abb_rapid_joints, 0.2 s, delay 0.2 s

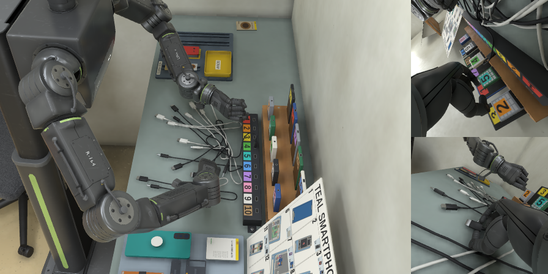R joints 41 44 -78 92 117 -42 -66, 378 -62 4, -24 33 -91, 17 94 30, 11, tips 15 23 90, 14 57 92, 5 36 62, -8 33 55, -18 33 50. L joints 25 49 -71 112 -59 -39 21, 509 135 105, 96 23 -14, -23 97 0, 13, tips 14 -22 90, 14 -57 92, 5 -37 62, -8 -34 55, -18 -33 50. Torso joints 795. Base. Camera 492 -991 1109, -7 70 -71, 99 11 0
T_ROB_R: MoveAbsJ [40.6,44.1,-78.2,91.7,116.7,-41.6,-65.6], vmax, fine, tool0;
T_ROB_R: g_MoveTo 10.6;
T_ROB_R: Set_thumb [15.2,23.2,90.0];
T_ROB_R: Set_index [14.5,56.6,91.8];
T_ROB_R: Set_middle [4.6,36.4,62.3];
T_ROB_R: Set_ring [-8.3,33.4,55.3];
T_ROB_R: Set_little [-18.0,33.0,49.9];
T_ROB_L: MoveAbsJ [24.7,49.0,-70.7,111.9,-58.7,-38.7,20.5], vmax, fine, tool0;
T_ROB_L: g_MoveTo 12.8;
T_ROB_L: Set_thumb [14.1,-21.7,90.5];
T_ROB_L: Set_index [14.2,-57.4,91.5];
T_ROB_L: Set_middle [5.4,-36.9,62.5];
T_ROB_L: Set_ring [-8.5,-33.7,55.4];
T_ROB_L: Set_little [-18.1,-32.5,50.4];
Set_torso [795.1];
Set_base [0.0,0.0,0.0];

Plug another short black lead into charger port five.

T_ROB_R: MoveAbsJ [40.0,43.8,-77.7,91.0,117.4,-41.8,-66.7], vmax, fine, tool0;
T_ROB_R: g_MoveTo 3.0;
T_ROB_R: Set_thumb [14.5,28.2,90.7];
T_ROB_R: Set_index [15.5,49.4,91.9];
T_ROB_R: Set_middle [5.6,36.4,62.3];
T_ROB_R: Set_ring [-8.4,34.2,55.6];
T_ROB_R: Set_little [-17.9,33.0,50.0];
T_ROB_L: MoveAbsJ [24.8,49.0,-70.7,111.9,-58.5,-38.6,20.5], vmax, fine, tool0;
T_ROB_L: g_MoveTo 13.4;
T_ROB_L: Set_thumb [14.0,-21.6,90.5];
T_ROB_L: Set_index [13.5,-57.8,91.4];
T_ROB_L: Set_middle [5.4,-36.9,62.6];
T_ROB_L: Set_ring [-8.5,-33.7,55.3];
T_ROB_L: Set_little [-17.8,-32.5,50.5];
Set_base [-0.1,-0.2,0.0];
